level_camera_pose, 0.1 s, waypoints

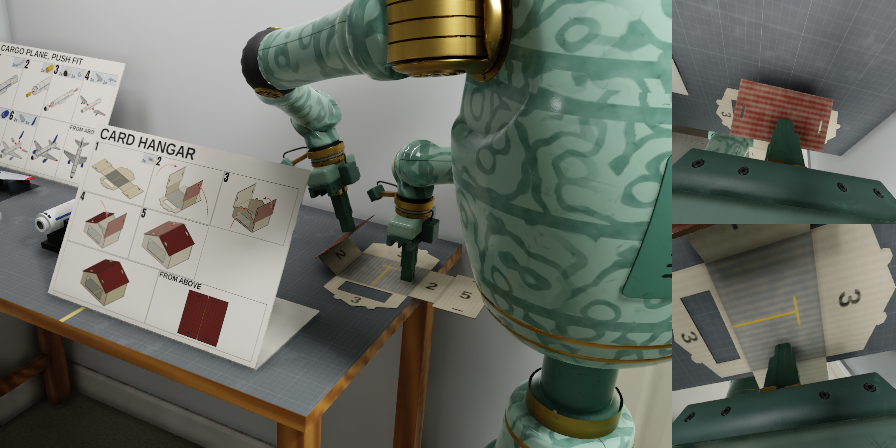R 150 626 1170, -1 100 0, 48 1 88, 0. L 39 561 1232, 31 94 -17, 48 0 88, 0. Base. Camera 1460, 1 41 91, 100 -3 0
R538657542499600500548501588000 L510640558531594483548500588000 B500500500

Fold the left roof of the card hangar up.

R538657542499600499548501588000 L513625556523596487548500588000 B499500500
